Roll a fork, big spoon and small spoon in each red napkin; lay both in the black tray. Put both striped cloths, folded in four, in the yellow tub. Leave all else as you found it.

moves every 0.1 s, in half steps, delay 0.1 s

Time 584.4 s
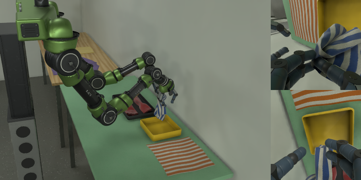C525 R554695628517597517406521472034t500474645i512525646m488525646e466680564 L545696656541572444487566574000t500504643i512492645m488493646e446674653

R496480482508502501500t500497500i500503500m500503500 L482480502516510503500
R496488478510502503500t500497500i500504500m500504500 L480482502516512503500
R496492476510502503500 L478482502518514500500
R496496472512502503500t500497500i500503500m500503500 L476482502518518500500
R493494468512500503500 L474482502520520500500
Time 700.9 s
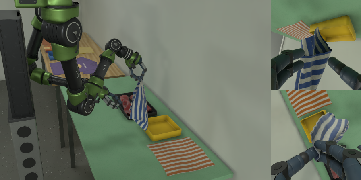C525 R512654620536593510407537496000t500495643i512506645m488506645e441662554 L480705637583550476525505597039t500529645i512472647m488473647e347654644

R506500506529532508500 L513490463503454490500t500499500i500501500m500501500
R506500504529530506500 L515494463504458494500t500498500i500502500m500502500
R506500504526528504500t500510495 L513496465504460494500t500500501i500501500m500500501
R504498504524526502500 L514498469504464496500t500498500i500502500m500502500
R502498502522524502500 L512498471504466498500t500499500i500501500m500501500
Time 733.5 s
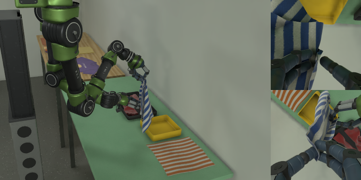C525 R515655621538588529410528533000t500495642i512506645m488506646e440662552 L512703635588537528470500595013t500516646i512486647m488486646e391664638

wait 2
L500498500
L504498500t500499500i500501500
L508500501t500496499i500503499m500502499
L508500501t500499500i500501500m500499500
L506500502m500501500
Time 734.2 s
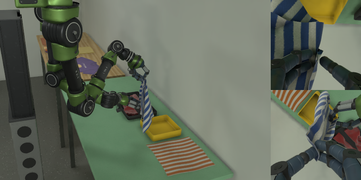C525 R515655621538588529410528533000t500495642i512506645m488506646e440662552 L513703635588537528470500595011t500514645i512487647m488486646e391664637

hold
L500498500
Lt500496500i500504500m500503500
Lt500495500i500505500m500504500
Lt500495500i500505500
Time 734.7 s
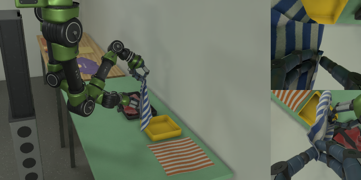C525 R515655621538588529410528533000t500495642i512506645m488506646e440662552 L514703636588537528470500595009t500513645i512488647m488487646e392664637

Lt500495500i500505500m500504500
Lt500495500i500505500m500504500
Lt500495500i500505500m500504500
Lt500495500i500506500m500504501
Lt500494499i500506499m500505500
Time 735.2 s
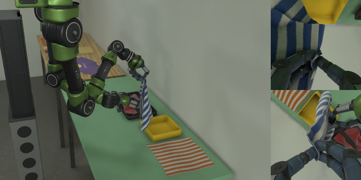C525 R515655621538588529410528533000t500495642i512506645m488506646e440662552 L514703636588537528470500595000t500507646i512494648m488493646e392664637

Lt500498499m500506500
Lt500493497i500507497m500504498
Lt500487494i500512495m500509496
Lt500481490i500516492m500513493
Lt500480490i500517492m500514493
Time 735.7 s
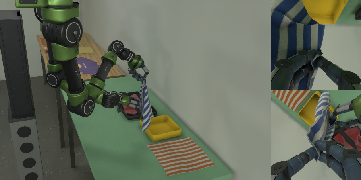C525 R515655621538588529410528533000t500495642i512506645m488506646e440662552 L514703636588537528470500595000t500506647i512495648m488494648e392664637

Lt500481490
hold
hold
hold
R498498498500496500500 L488498503500508502500
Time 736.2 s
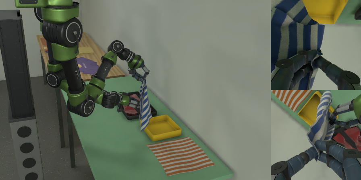C525 R515655621538588529410528533000t500495642i512506645m488506646e440662552 L514703636588537528470500595000t500505646i512496648m488495647e392664637

R498500496500494498500 L478494506500514504500
R498500494500490498500 L467490508500522506500
R496502494500488498500 L461488509501526508500
R495502492498486498500 L459486511501530510500
R497504492498486498500 L457486513503532512500
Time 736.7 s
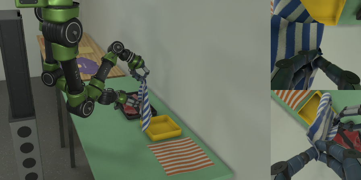C525 R515655621537588531408529528000t500495642i512506645m488506646e440663551 L509702637590541518481499598000t500505646i512496648m488495647e385664640

R499504490498484496500 L457482515503534512500
R499506488498484496500 L457480517505538514500
R499506486498482496500 L459476521507540516500
R497506486498482496500 L462472523509542517500
R497508484496482496500 L466468525511542519500
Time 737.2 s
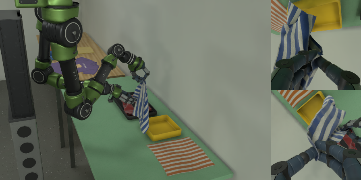C525 R515657619535588533406531517000t500495642i512506645m488506646e438663547 L501699640587550497506495600000t500505646i512496648m488495647e370662643

R499508484496484496500 L468466526513542519500
R499512482496484494500 L472464526515540519500
R501512482494484494500 L474464528517538517500
R501512480494486494500 L478464526519534515500
R499510482494488494500 L480466524519532513500
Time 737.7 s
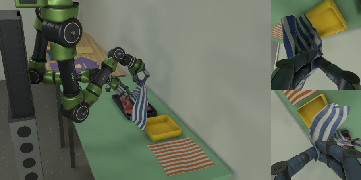C525 R515659616534588534406534505000t500495642i512506645m488506646e435664542 L496693645576562479534489593000t500505646i512496648m488495647e361660638

R499510482496490496500 L483468519519528513500
R499510484496490496500 L485470519519526511500
R499510484496490496500 L489472517519522511500
R499508486496492496500 L491474515517520509500
L493482509
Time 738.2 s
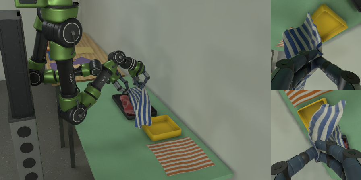C525 R515661613533588534407537497000t500496642i512506645m488506646e433664539 L493687649567570475552481584000t500505646i512497648m488495647e362660633

R498502494498498498500 L494490504506508504500
hold
hold
hold
hold
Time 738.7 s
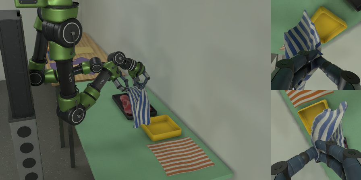C525 R515662612534588533407537495000t500496642i512506645m488506646e432664538 L492686650564573474556479580000t500505646i512497648m488495647e363660633

hold
hold
hold
hold
hold
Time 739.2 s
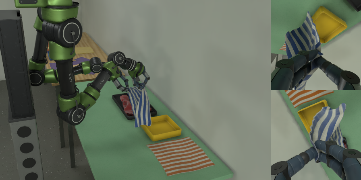C525 R515662612534588533407537495000t500496642i512506645m488506646e432664538 L492686650564573474556479580000t500505646i512497648m488495647e363660633

hold
hold
hold
hold
hold
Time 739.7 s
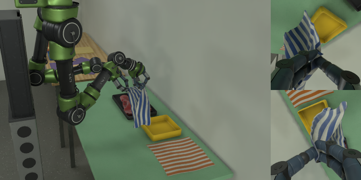C525 R515662612534588533407537495000t500496642i512506645m488506646e432664538 L492686650564573474556479580000t500505646i512497648m488495647e363660633

hold
hold
R498498496 L498498498
R499504486498496500500 L497492492506504504500
R500510474498492498500 L497486486513510507500
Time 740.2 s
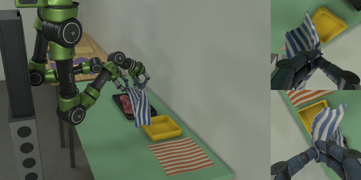C525 R515662612534588533407537495000t500496642i512506645m488506646e432664538 L492686650564573474556479580000t500505646i512497648m488495647e363660633

R501518462496490498500 L497480480519514513500
R500522452496488498500 L496476474525518516500
R500526442494486498500 L494472470529520518500
R501528436494484498500 L494468466533522518500
R501530432492482499500 L493466464535524517500
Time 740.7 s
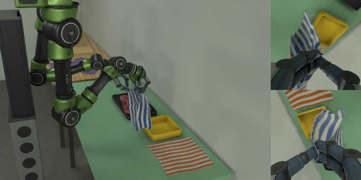C525 R516666604532589532408538487000t500496642i512506645m488506646e427664533 L491682646554581480566474571000t500505646i512497648m488495647e366661635

R501530432492482499500 L493466464537524515500
R501530434494482498500 L493470464537522513500
R502528440494484496500 L494472468533520510500
R500524448496486496500 L494476472529516508500
R501518456496488496500 L494478478525514506500
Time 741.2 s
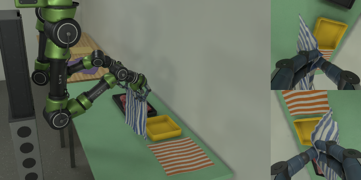C525 R516672592529590532411538474000t500496642i512506645m488506646e418663528 L490676640544589493578465552000t500505646i512497648m488495647e371662639

R500512470 L495486484
R501506482
hold
R500500496498500500500 L496498502
hold
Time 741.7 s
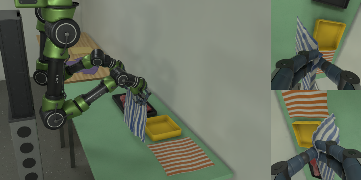C525 R516674587528590532413538470000t500496642i512506645m488507646e414663527 L490674637542591499581462545000t500505646i512497648m488495647e373663641

hold
hold
hold
B499499503
B496494515
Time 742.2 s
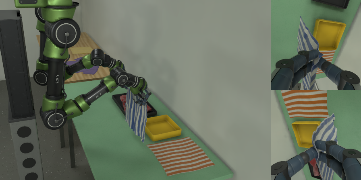C525 R516674587528591532413538469000t500496642i512506645m488507646e414663527 L490674637542591499581463545000t500505646i512497648m488495647e373663641

R498498496 B492487532
B489481549
L494498494502500500500 B486476561
B484473568
B484473569
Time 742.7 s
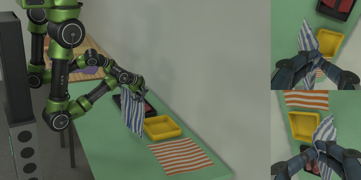C525 R512674597523591536418538456000t500496642i512506645m488507646e419663522 L479674642542591506573462556000t500505646i512497648m488495647e364663630

B486475564
B488480553
B491486538
B495493520
B497496512
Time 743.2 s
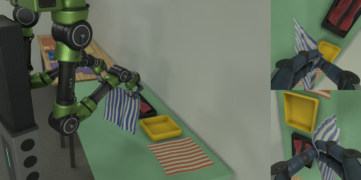C525 R505674606516590540428538442000t500496642i512506645m488507646e429663516 L464674644540591514562462569000t500505646i512497648m488495647e353663610

B493495519
B487489537
B481484553
L492496491 B477481564
B475480568
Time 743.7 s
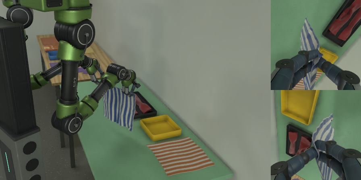C525 R497674613511591541436538433000t500496642i512506645m488507646e432663514 L452674647538591518553463576000t500505646i512497648m488495647e347663599

B476480567
B479482560
B484486548
B490491531
B496497514
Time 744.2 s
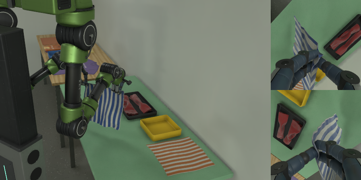C525 R482674619502590543451538422000t500496642i512506645m488507646e439663509 L430674642533591526536462585000t500505646i512497648m488495647e337663574

hold
hold
hold
hold
hold
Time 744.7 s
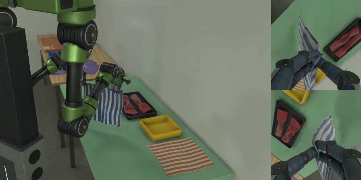C525 R481674621502591542452538421000t500496642i512506645m488507646e440663509 L429674643533591526535462586000t500505646i512497648m488495647e336663571

hold
hold
hold
hold
R498498499 L498500499500500500500
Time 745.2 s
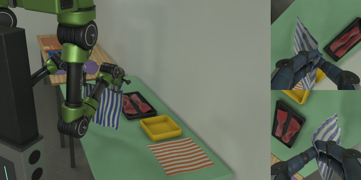C525 R481674620502591542452538421000t500496642i512506645m488507646e440663509 L429674643533591526535462586000t500505646i512497648m488495647e336663571

hold
hold
hold
hold
hold
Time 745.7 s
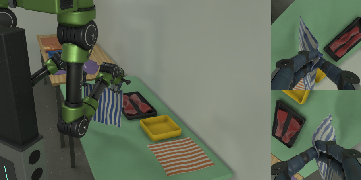C525 R481674620502591542452538421000t500496642i512506645m488507646e440663509 L430674642533591526535462586000t500505646i512497648m488495647e337663572

hold
hold
hold
hold
hold
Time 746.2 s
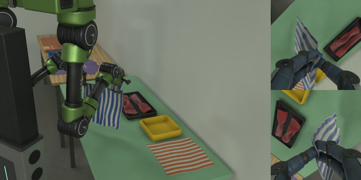C525 R481674620502591542452538421000t500496642i512506645m488507646e440663509 L430674642533591526535462586000t500505646i512497648m488495647e337663572

hold
hold
hold
hold
hold
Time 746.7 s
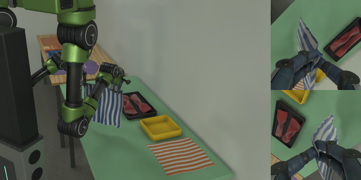C525 R481674620502591542452538421000t500496642i512506645m488507646e440663509 L430674642533591526535462586000t500505646i512497648m488495647e337663572

hold
hold
hold
hold
hold
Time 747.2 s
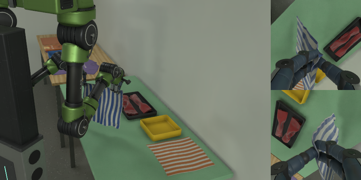C525 R481674620502591542452538421000t500496642i512506645m488507646e440663509 L430674642533591526535462586000t500505646i512497648m488495647e337663572

hold
hold
hold
hold
hold
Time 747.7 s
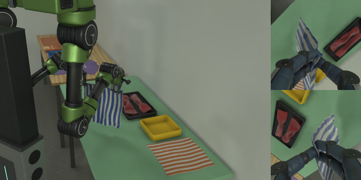C525 R481674620502591542452538421000t500496642i512506645m488507646e440663509 L430674642533591526535462586000t500505646i512497648m488495647e337663572

R493508485 L491508489
R487516476499500502500 L486516475497498500500
R483526469496502502500 L483526469
R483528469495502504500 L483530469494498501500
R487534476 L487536476494500501500
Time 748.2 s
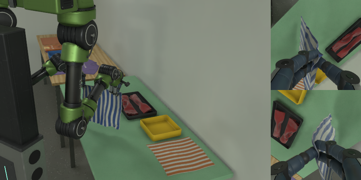C525 R479677617501591541451537421000t500496642i512506645m488507646e439662506 L428676639532591526535463586000t500505646i512497648m488495647e334662571

R492538487495500504500 L492542487492500501500
R500546500493500503500 L499548502492500501500
R505550513492500504500 L504552512492498501500
R512552525492500504500 L509552526492498501500
R513550534492500504500 L512550535490500503500
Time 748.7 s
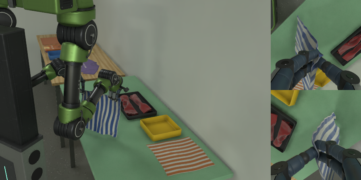C525 R478685616499593538450532420000t500496642i512506645m488507646e438661504 L428685638531593521535468588000t500505646i512497648m488495647e332662569

R518546544492500504500 L517548546490500503500
R524542553492500504500 L521544554490500503500
R525542562492500504500 L524542560492500501500
R527542566492500504500 L525542566492500501500
R527542566492502504500 L525544569493498503500
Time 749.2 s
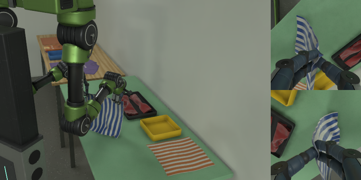C525 R483694626496594533449526418000t500496642i512506645m488507646e442664514 L432694647529594516536474589000t500505646i512497648m488495647e340664572

R527542566492502504500 L525544569492498504500
R527542563492500504500 L525544566492498504500
R527542563494500505500 L524542563492500501500
R526540560495500504500 L524542563492500501500
R526538560495500504500 L522540562
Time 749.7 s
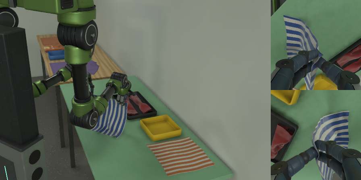C525 R488703639493596527448520417000t500496642i512506645m488507646e448664529 L437703660526596510537480591000t500505646i512497648m488495647e351664580

R524536556496500502500 L522538559494498501500
R523534555496500502500 L521536557
R520532551 L519534553497498500500
R520530548497500500500 L518532551497500500500
R519526545 L516530548497500500500
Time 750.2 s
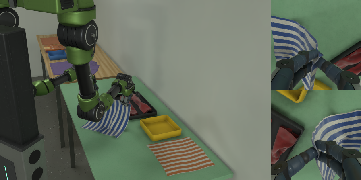C525 R493711650491597524448516416000t500495642i512506645m488507646e454663541 L442710672525596507537484592000t500505646i512497648m488495647e360664589

R517524541499500502500 L515526545497500500500
R517522539499500502500 L516524540
R516520536 L514522536
R516520533 L512520535
R514518529 L510518531
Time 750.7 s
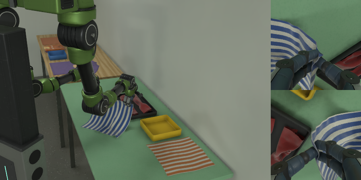C525 R497716658490597523448514416000t500495642i512506645m488507646e458660551 L446716680525597505537485592000t500505646i512497648m488495647e366662597

R509512521500500500500 L507512522500500500500
L504506512
hold
hold
hold
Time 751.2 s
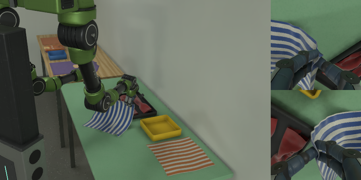C525 R498718662489597523448514416000t500495642i512506645m488507646e460659555 L447718684524597505537486592000t500505646i512497648m488495647e369660600

hold
hold
R495508494501504498500 L493508495501500498500
R488516489505506496500 L489516492504500498500
R483524483506506495500 L485524487507502497500
R481526479509506494500 L483526483510502497500
